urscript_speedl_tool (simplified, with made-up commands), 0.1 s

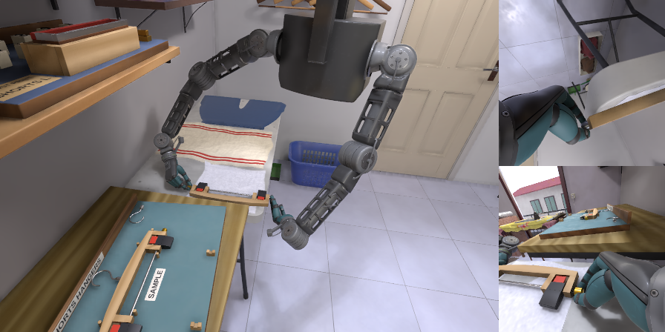R -232 745 932, 66 74 -12, -19 1 -98, 2, tips 15 35 124, 16 60 126, 7 44 63, -10 42 56. L 124 753 869, -28 -40 87, -6 -90 -43, 3, tips 15 -33 125, 16 -60 126, 7 -44 71, -10 -40 63. Base. Camera 1500, 2 56 83, 100 -4 0

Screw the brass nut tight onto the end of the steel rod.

right: speedl(in_tool([0.005, -0.001, 0.006, 0.00, 0.00, 0.00]), a=5)
right: rq_move(255)
right: set_thumb([0.000, 0.000, 0.000])
right: set_index([0.000, 0.000, 0.000])
right: set_middle([0.000, 0.000, 0.000])
right: set_ring([0.000, 0.000, 0.000])
left: speedl(in_tool([0.000, 0.000, 0.000, 0.00, 0.00, 0.00]), a=5)
left: rq_move(255)
left: set_thumb([0.000, 0.000, 0.000])
left: set_index([0.000, 0.000, 0.000])
left: set_middle([0.000, 0.000, -0.009])
left: set_ring([0.000, 0.000, 0.000])
set_base([0.000, 0.000, 0.00])
